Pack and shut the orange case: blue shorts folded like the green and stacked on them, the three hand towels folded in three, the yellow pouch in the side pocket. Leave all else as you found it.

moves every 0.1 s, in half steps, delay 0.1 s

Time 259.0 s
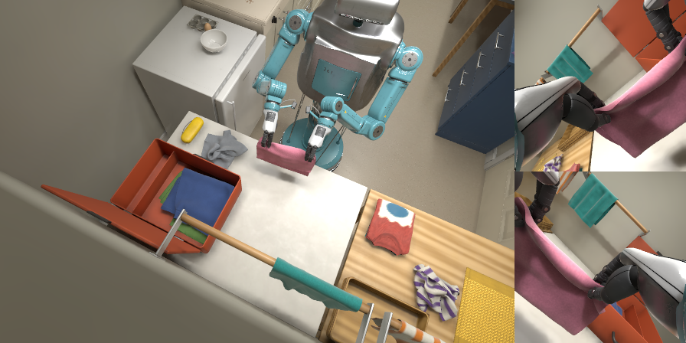C566 R515758395489590458478456413005t516531626i522550625m502551625e512773489 L557757381484590459534544583002t516463624i520445626m505446626e631770425

R486450465 L489452465
R486452465 L489452465e485460469
R486452465 L490452464e493452461
R486452465 L492452462e499448458
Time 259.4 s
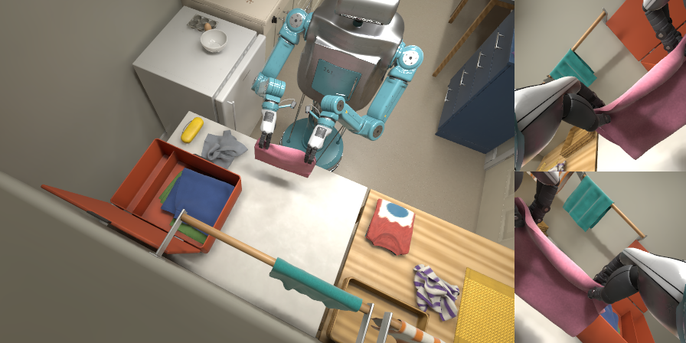C566 R513748388489590458478457413005t516531626i522550625m502551625e511766479 L554748374484590459534544583002t516463624i520445626m505446626e627761419

R488460472 L493462472e500458467
R494480486 L498480484
hold
R497500500 L501500499
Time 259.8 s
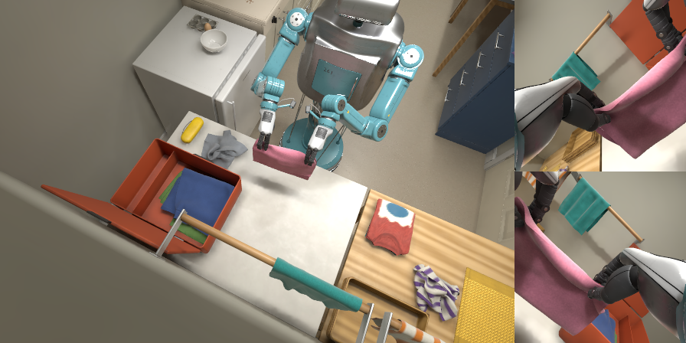C566 R512742384489590458478456413005t516531626i522550625m502551625e511762475 L553742370484590459534544583002t516463624i520445626m505446626e627755414

hold
hold
hold
hold
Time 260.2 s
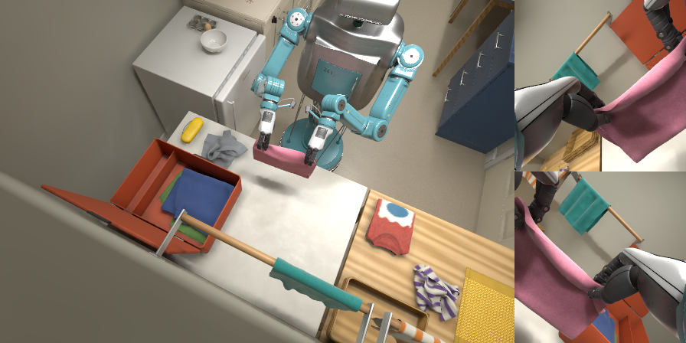C566 R512742384489590458478456413005t516531626i522550625m502551625e511762475 L553742370484590459534544583002t516463624i520445626m505446626e627755414

hold
hold
hold
hold
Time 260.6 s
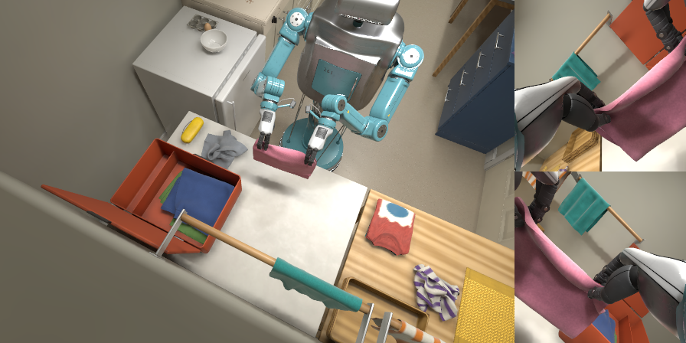C566 R512742384489590458478456413005t516531626i522550625m502551625e511762475 L553742370484590459534544583002t516463624i520445626m505446626e627755414

hold
hold
hold
hold
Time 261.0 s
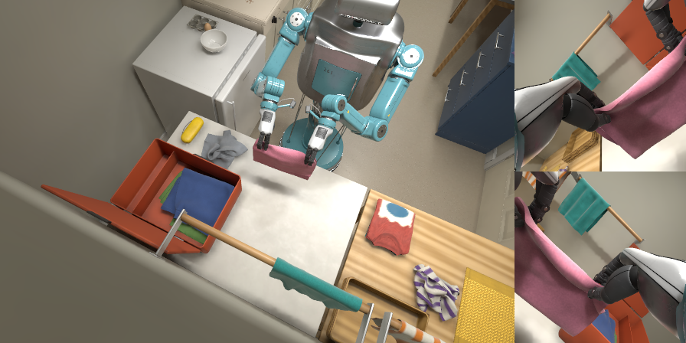C566 R512742384489590458478456413005t516531626i522550625m502551625e511762475 L553742370484590459534544583002t516463624i520445626m505446626e627755414

hold
hold
hold
B503498499
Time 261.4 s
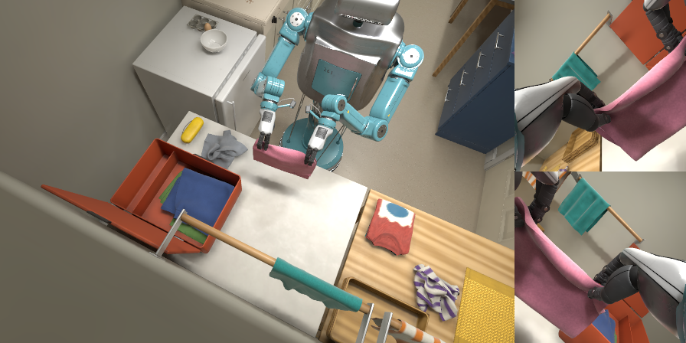C566 R512742384489590458478456413005t516531626i522550625m502551625e511762475 L553742370484590459534544583002t516463624i520445626m505446626e627755414

B509493498
B517487496
B526480493
B534474490
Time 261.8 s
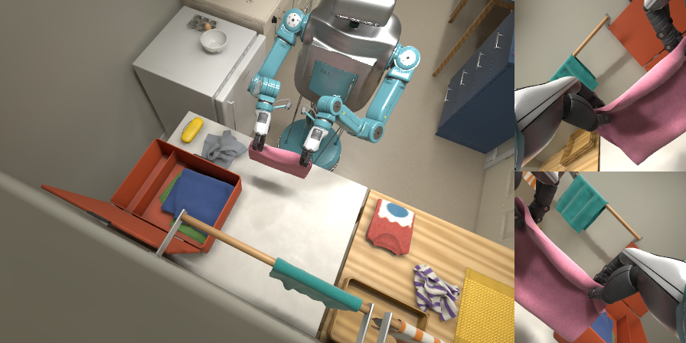C566 R503742382489590458477456413005t516531626i522550625m502551625e503762473 L544742367483590459535544583002t516463624i520445626m505446626e618755410

B541469489
B546465488
B550462487
B552460486
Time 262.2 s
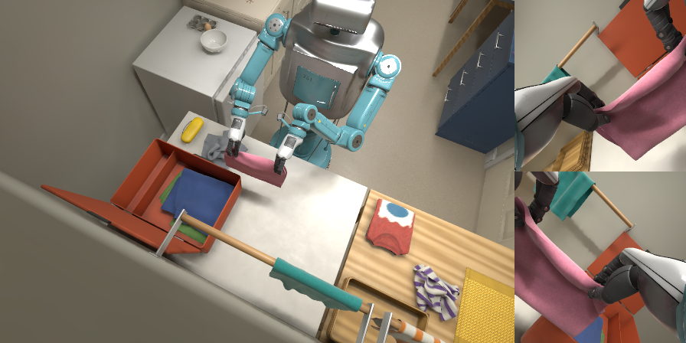C566 R476742375487590458474456414005t516531626i522550625m502551625e480762465 L517742358482590460538544581002t516463624i520445626m505446626e592755399

B552459486
B552460486
B550462486
B547464487
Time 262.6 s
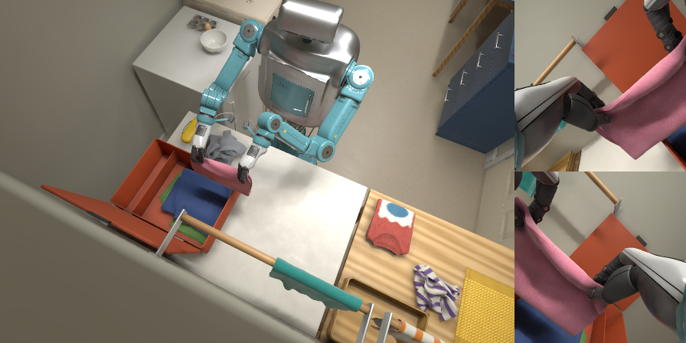C566 R445742368485590459470456415005t516531626i522550625m502551625e452762458 L484742350480590461541544580002t516463624i520445626m505446626e562755387

B542468489
B536472490
B529478492
B521484494
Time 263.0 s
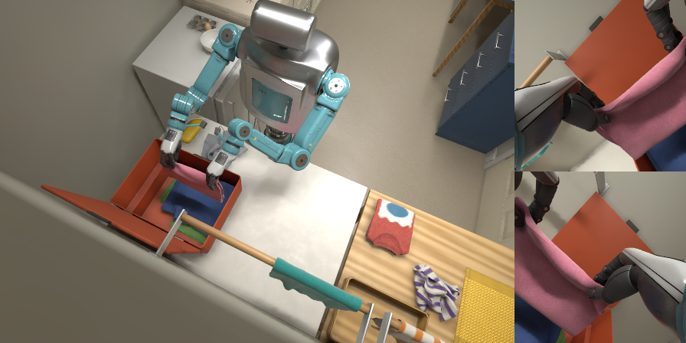C566 R422743363484590459467456416005t515531626i522550625m502551625e432762454 L461743344479590462544544579002t516463624i520445626m505446626e539755379

B512491497
hold
hold
hold
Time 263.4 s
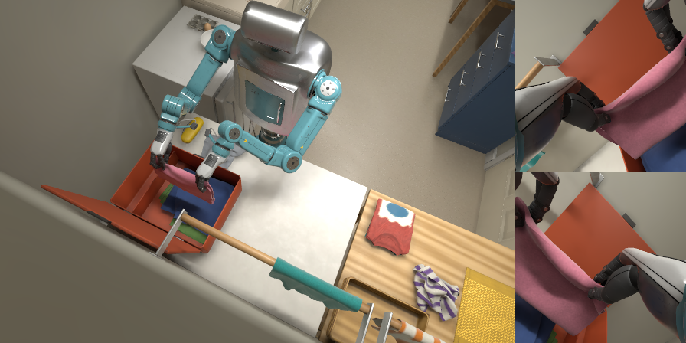C566 R418742363484590459467456416005t515531626i522550625m502551625e429762453 L457742344479590462544544578002t516463624i520445626m505446626e535755378

hold
hold
hold
hold
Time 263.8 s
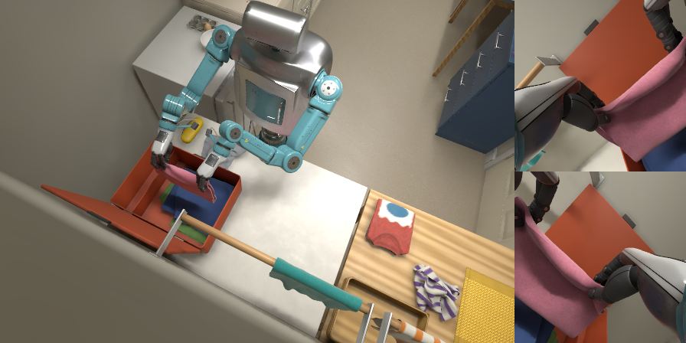C566 R418742363484590459467456416005t515531626i522550625m502551625e429762453 L457742344479590462544544578002t516463624i520445626m505446626e536755378

R500500500500500500500 L500500500
hold
hold
hold
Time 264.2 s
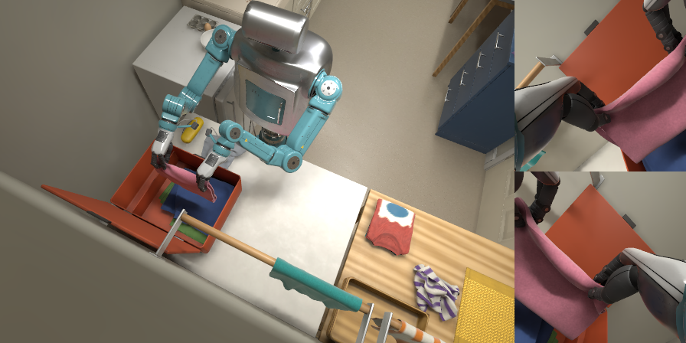C566 R418742363484590459467456416005t515531626i522550625m502551625e429761453 L457742344479590462544544578002t516463624i520445626m505446626e535755378

hold
hold
hold
hold
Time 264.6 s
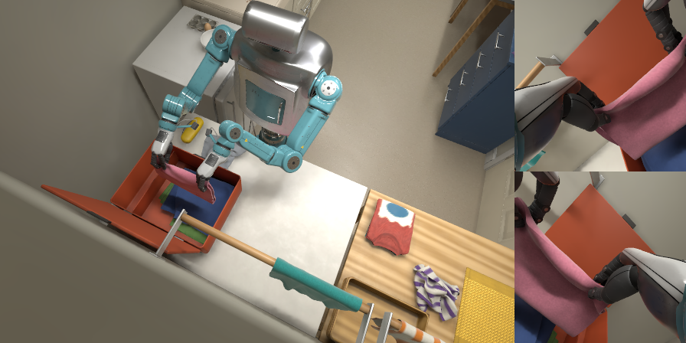C566 R418742363484590459467456416005t515531626i522550625m502551625e429762453 L457742344479590462544544578002t516463624i520445626m505446626e535755378

hold
hold
hold
hold
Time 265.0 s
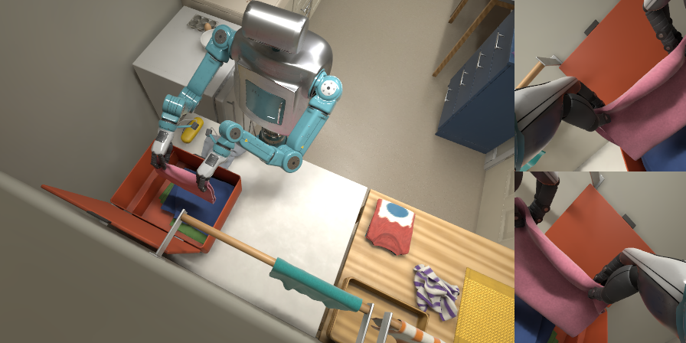C566 R418742363484590459467456416005t515531626i522550625m502551625e429762453 L457742344479590462544544578002t516463624i520445626m505446626e535755378

R494520480e489494506 L495520482e510500493
R487538461e487492505 L489540462e521496484
R483550451500502500500e500498497 L484550452500498500500e519498485
R484550450e508500491 L484548450
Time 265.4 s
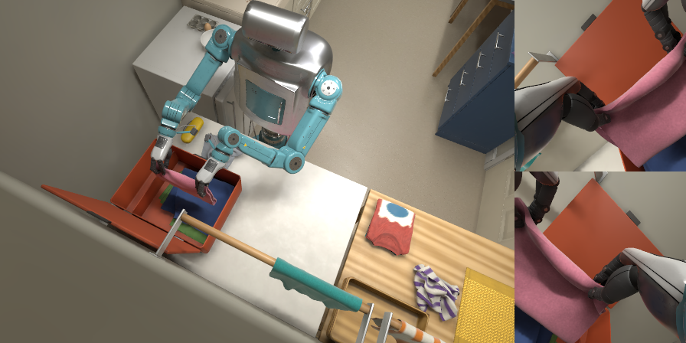C566 R416749356484590460466457416005t515531626i522550625m502551625e428761453 L455749338479590461544544578002t516463624i520445626m505446626e538755376

R486550451e500492492 L486548451
R486548451e497488492 L486550454
R486548462500502500500e503496494 L489548465500498500500
R491546475e506502497 L491546475
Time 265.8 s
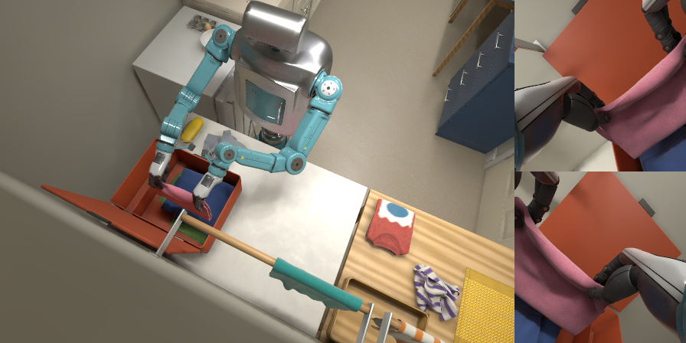C566 R413759347484590460466457417005t515531626i522550625m502551625e428759451 L452759328480590461543544579002t516463624i520445626m505446626e539756376

R492544482e500502503 L491544483503500500500
R492544485500500500500e493496504 L492544485
R491544483e496498502 L492544485
R492542485501500499500 L492544485
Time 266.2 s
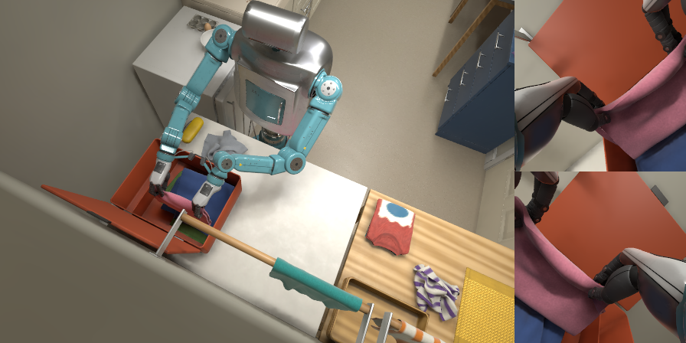C566 R411768343484590460465457417005t515531626i522550625m502551625e427759452 L450768325480591463543543580002t516463624i520445626m505446626e539758377

R496540493 L497540492501500499500
R501534501503500500500 L501534501
R503532506 L504532507503500500500
R504530507503500500500 L504532507503500500500
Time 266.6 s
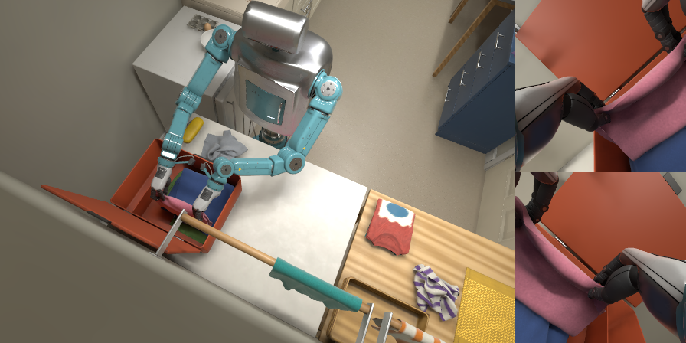C566 R411775343484591462465459416005t515531626i522550625m502551625e429761452 L450776325480591464543541580002t516463624i520445626m505446626e539760379

R505528513504500498500 L506528511503500497500
R508524518 L508524518503498497500
R509520520504502498500 L509518520504498498500
R511520521504502498500 L511520521504498498500
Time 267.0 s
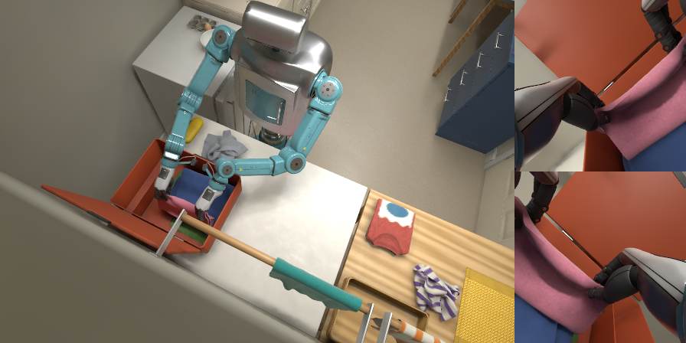C566 R413781346485592464464461415005t515530626i522549625m502551625e429764455 L451781328482592466543539581002t516463624i520445626m505446626e541763381

R509520520506502497500 L512520519506498497500
R508520521 L509518520
R505512513 L505512513503500497500
L502506504501500499500
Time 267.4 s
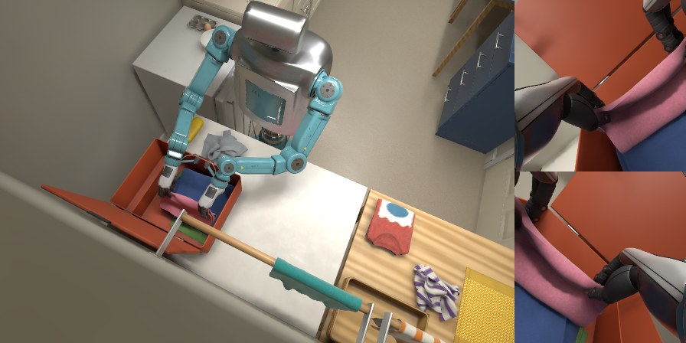C566 R414784350486593466463463415005t515530626i522549625m502551625e430767458 L453784332483593468543536583002t516463624i520446626m505446626e542766382

R500500500
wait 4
R501500501
hold
hold
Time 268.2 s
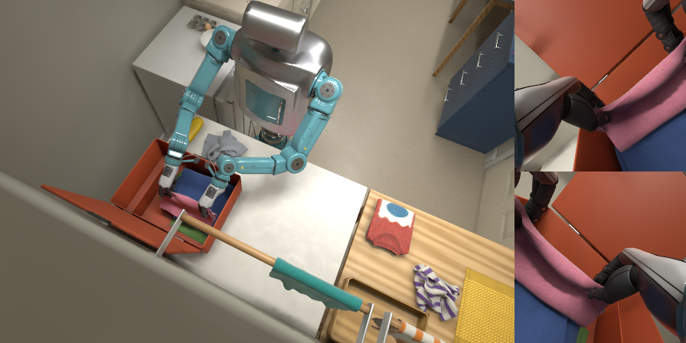C566 R415784350486593466463464415005t515530626i522549625m502551625e430767458 L453785332483593468543536583002t516463624i520446626m505446626e542766382

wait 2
R505508510504500498500 L505508510504500498500
R508518518508500497500 L509518520506500497500
R511524524508500497500 L512524522507500496500
R511524524508500497500 L512526522507500496500
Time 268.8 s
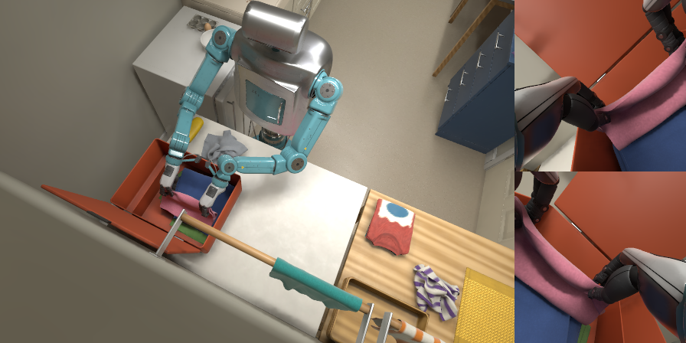C566 R416787353487594470462467413005t515530626i522549625m502551625e430768459 L454787334485594471544533584002t516463624i520446626m505446626e543767383

R511524524508500497500 L512524522507500496500
R509524522508500497500 L511524524507500496500
R509522520507500498500 L511522521507500496500e509506503
R509520520508500497500 L509520520508500497500
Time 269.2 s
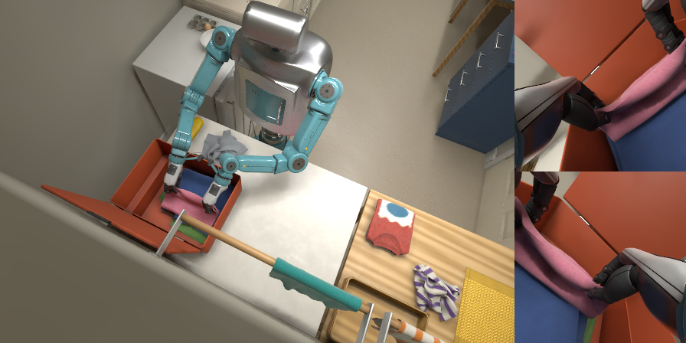C566 R418792358489596475462472412005t515530626i522549625m502551625e430770462 L457792339487596475545528585002t516463624i520446626m505446626e545770385

R509518520507500496500 L509518520508500497500
R509518520507500496500 L509518520507500496500
R509520520508500497500 L509518520507500496500
R508520518508500497500 L508518518507500496500
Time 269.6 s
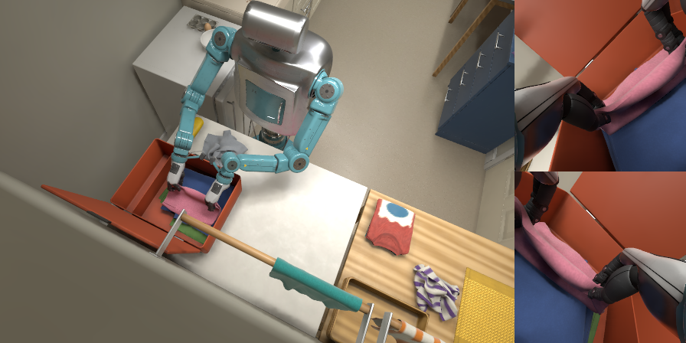C566 R420796362491598480461478411005t515530626i522549625m502551625e430772465 L459796343490597480545522586002t516463624i520446626m505446626e546771386

R508516515507500498500 L508518515507500496500
R505514513506500497500 L505516513506500497500
R503514511506500497500 L505514510504500498500
R505514510504500498500 L506512508504500498500
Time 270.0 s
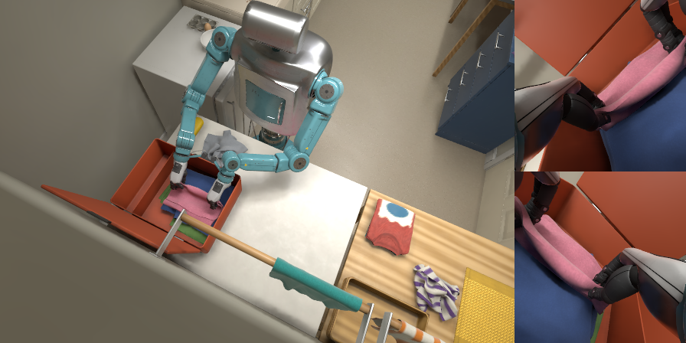C566 R422799365493598484461483410005t515530626i522549625m502551625e430773466 L460800346492598484546517587002t516463624i520446626m505446626e546772387

R503508506503500500500 L503508506
hold
hold
hold
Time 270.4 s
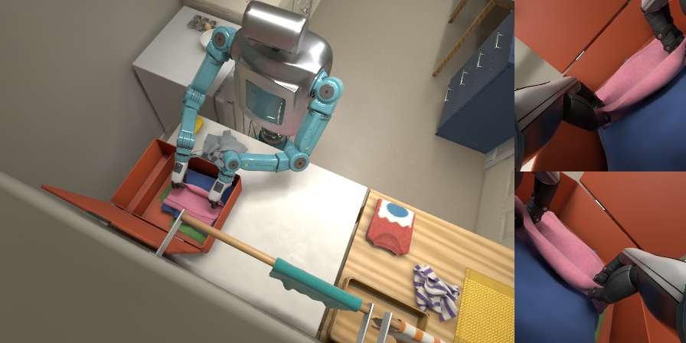C566 R422801366494599486461484409005t515530626i522549625m502551625e431773466 L461801347493599486546516587002t516463624i520446626m505446626e547773388

R501502501 L501502501
R503508506 L503506506
R505512510 L506512508
R503508508 L504510507
hold
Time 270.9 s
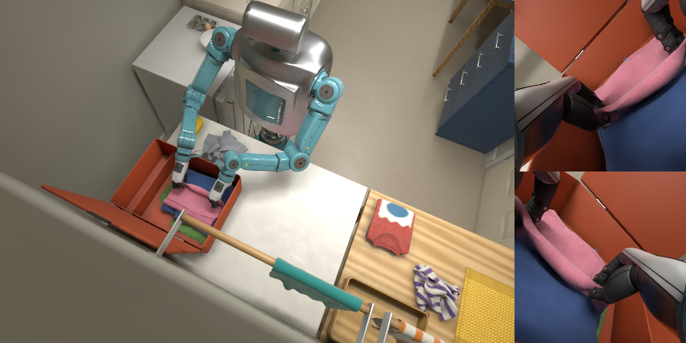C566 R423802367494599485461484409005t515530626i522549625m502551625e431774468 L461802349493599486546516587002t516463624i520446626m505446626e548774388

R500502500
hold
hold
Rt504538484 L501500501t503471487i499522490
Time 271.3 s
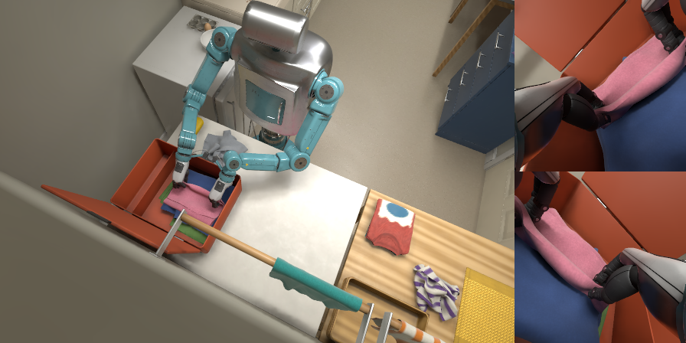C566 R423803367494599485461484409005t515530626i522549625m502551625e431774468 L461803349493599486546516587002t516463624i520446626m505446626e548774388

R500500503501500499500t502524491i498492496m502500498 L501500501501500499500t501484493i500510495m500501497
Rt500498498i500517502m502520501 L501500501t499510501i501485501m499485500
R500498503503500500500t500478499i501533501m501532501 L501500501503500500500t499529501i500473500m500472500
Rt500473499i499532500m502531500 L500500503t499532500i500469499m500470499
R501498501i499522498m501520499 L500500503501500499500
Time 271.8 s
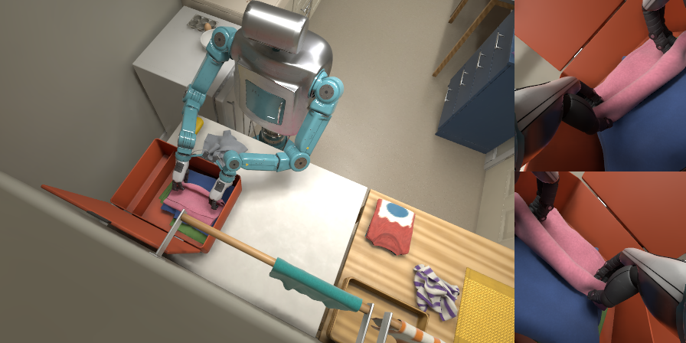C566 R423802368494599487461486409048t515515625i522576627m503579626e431774468 L462803349493599487546514588047t515485625i521423627m504422626e548774388

R501500501501500499500t500491499i499511498 L500498503501500499500t500509499i500490499m500491499
Li500498500
R501500501501500499500t500501500i500502500 L501498501
L501500501501500499500
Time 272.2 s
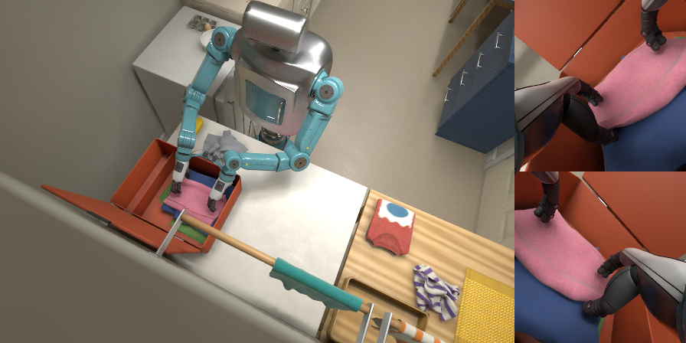C566 R423803368495599488460487409066t515506624i521587625m504587625e431774468 L462802350494599488546514588066t515494624i521413626m504413625e547774388

R501500501503500500500 L501500501
R500500503
R502498504 L500498503503500500500
R502496504501500499500 L502496504
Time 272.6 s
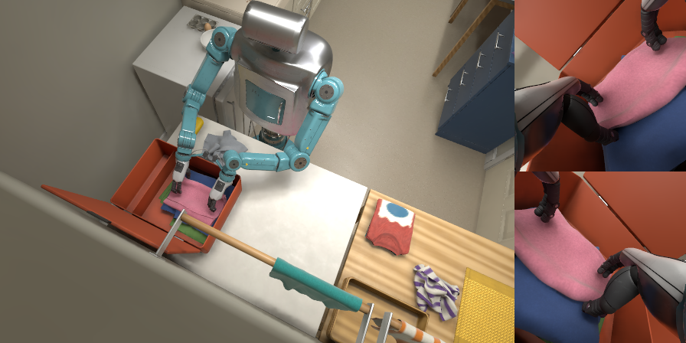C566 R423802369495599489460488409066t515507624i521587625m504587625e431774468 L462802350494599489546512588066t515494624i521413626m504413625e547774388

R500496503 L502496504
R501496501501500499500 L503496503501500499500
R501496501503500500500
R501496501 L500496503501500499500
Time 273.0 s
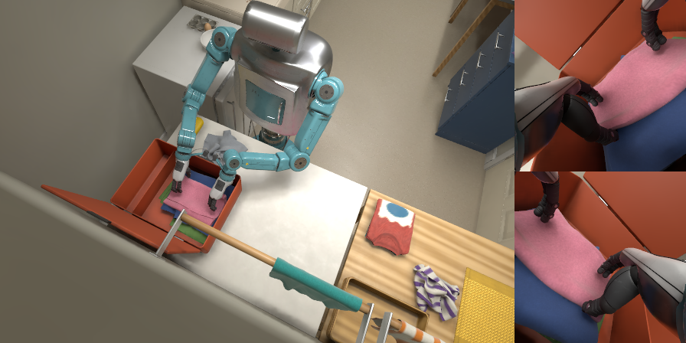C566 R424802370496599490460489409066t515507624i521587625m504587625e430773467 L463802351495599490546511588066t515494624i521413626m504413625e547774388

R500496503501500499500 L500496503
R502496504501500499500 L500496503503500500500
R500496503 L501496501
R501492501503500500500 L503492503501500499500
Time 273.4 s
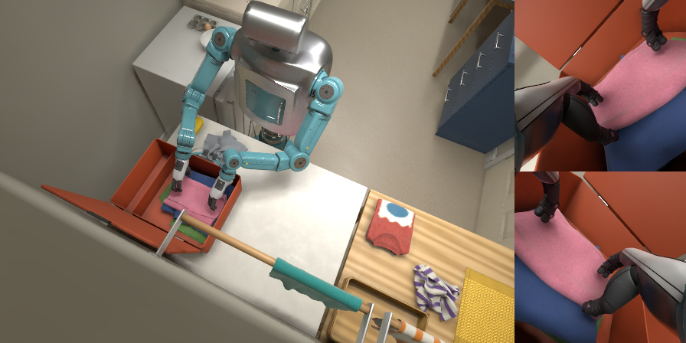C566 R424801370496600491460490409066t515507624i521587625m504587625e430773467 L463801351495600492546510588066t515494624i521413626m504413625e547773388

R501472501 L501472501501500499500
R501450501 L500450500
R499438501e481478488 L500440500
R499436501 L503436500e488478481
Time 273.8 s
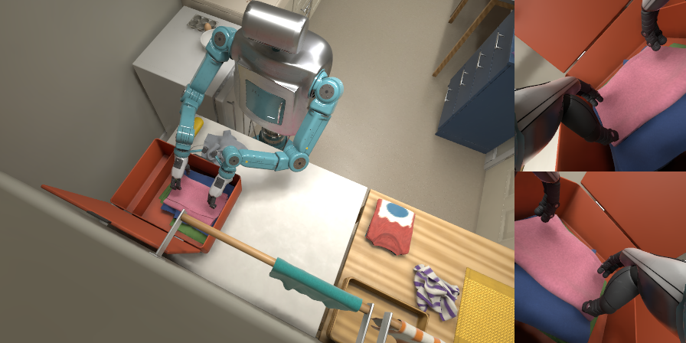C566 R424792371496600492460491409065t515507624i521587625m504587625e428770465 L463792352496600492546509588066t515494624i521413626m504413625e545771386

R499428501496498502500 L503428500496500502500e491476478
R499418504492498503500 L504418501492502503500
R499412504490496505500 L504412504490504505500e492470476
R499412504490496505500 L503412503490504505500e497458462
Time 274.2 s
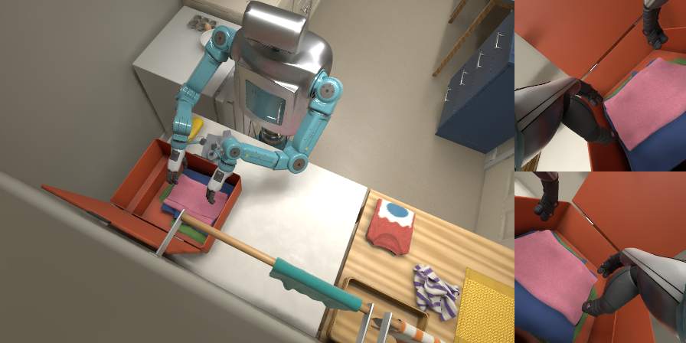C566 R424776371495599487462486409065t515507624i521587625m504587625e424766463 L464776352493599488547514587066t515494624i521413626m504413625e543766382

R499412504489496503500 L503412503490504505500e501444452
R500420506490498502500 L504418501492502506500e503442453
R500446503494498503500 L503446503494502503500e500460470
Le500484489
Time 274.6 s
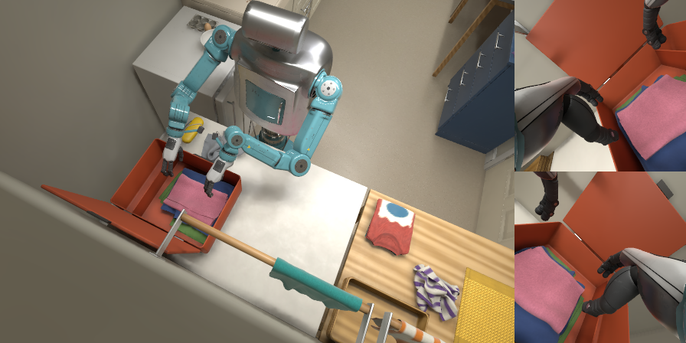C566 R424760372492598481464479409065t515507624i521587625m504587625e422761460 L464760352490598482548521585066t515494624i521413626m504413625e544756373

R500498500500500500500
L499500499
R500500500
B497500500
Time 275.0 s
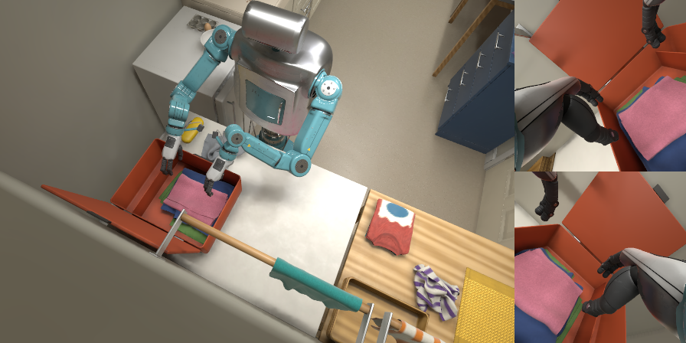C566 R424760372492598481464479409065t515507624i521587625m504587625e422761460 L464760352490598482548521585066t515494624i521413626m504413625e544755373

B488499500
B475498500
B462497501
B452496501
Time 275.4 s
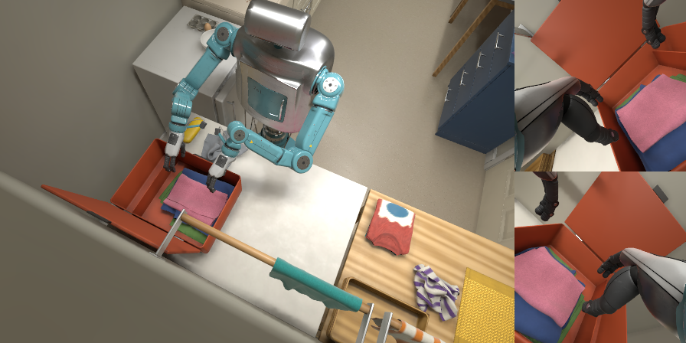C566 R428760380493598481464479409065t515507624i521587625m504587625e426761469 L469760360490598482548521585066t515494624i521413626m504413625e548755382

B444495501
B439495500
B437495500
B438495501
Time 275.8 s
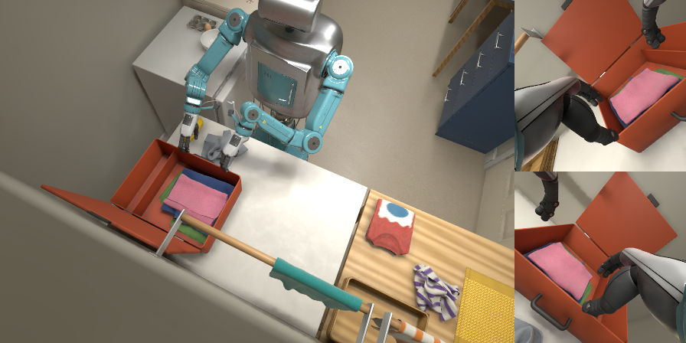C566 R441760403492598481464479409065t515507624i521587625m504587625e438761491 L481760384490598482548521585066t515494624i521413626m504413625e561755405

B442495501
B449496501
B457496500
B468497500
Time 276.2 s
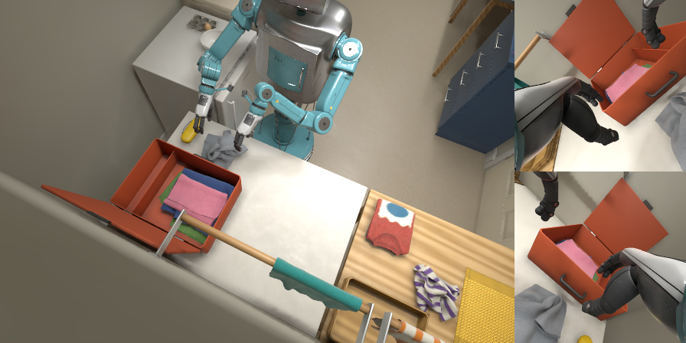C566 R452760423492598480465479409065t515507624i521587625m504587625e449761512 L492760404490598481548521585066t515494624i521413626m504413625e572755425

B480498500
hold
hold
B500500500
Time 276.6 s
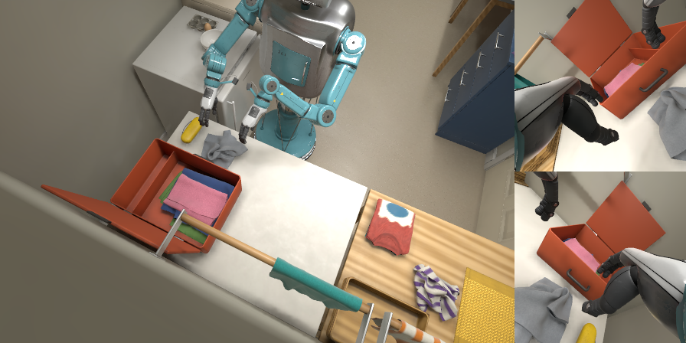C566 R454760428492598480465479409065t515507624i521587625m504587625e452761516 L495760408490598482548521585066t515494624i521413626m504413625e574755430

hold
R499498504 B499501500
R496500504 B499502500
R493502502 B499503501
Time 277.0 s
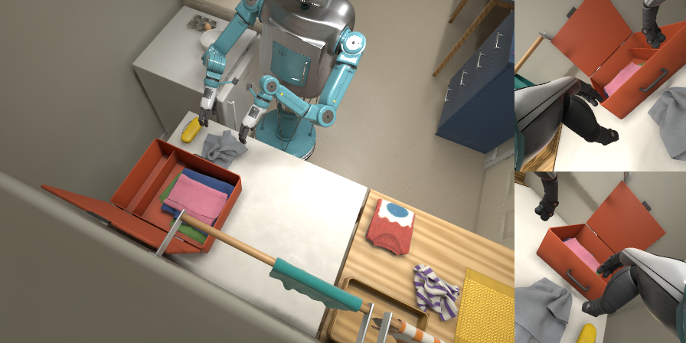C566 R454760428492598480465479409065t515507624i521587625m504587625e452761517 L495760408490598482548521585066t515494624i521413626m504413625e574755430

R492500506 B499504501
R489498509 B499505501
R488500507 B499505501
R485500508500502500500 B500506502
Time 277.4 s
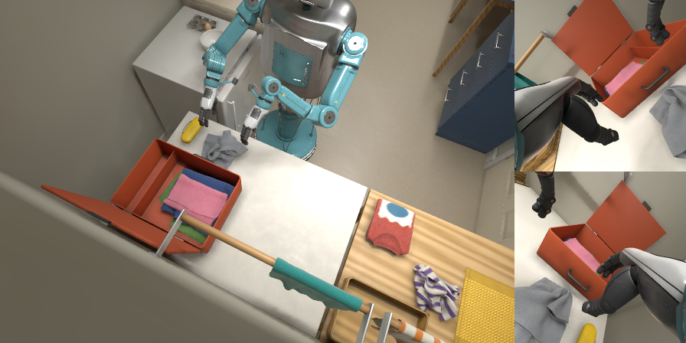C566 R454760428492598480465479409065t515507624i521587625m504587625e453761517 L497760407490598482548521585066t515494624i521413626m504413625e577755429

R483502509 B500507502
R482502511 B499509502
R481500512 B499509502
R478498515 B499510503
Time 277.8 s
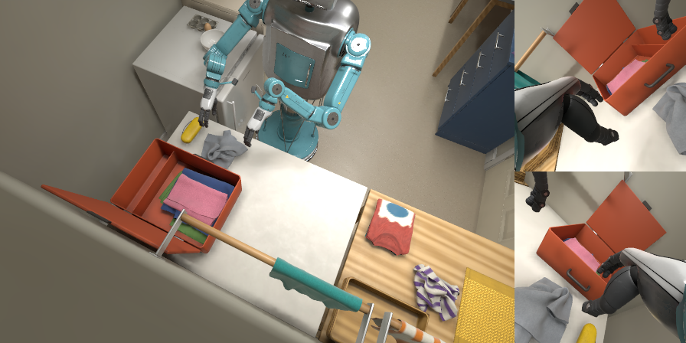C566 R454760428492598480465479409065t515507624i521587625m504587625e454761517 L501760405490598482547521586066t515494624i521413626m504413625e580755427

R475500515500502500500 B499511503
R475500515 B499511503
R475498515 B499512503
R469500518 B499513503
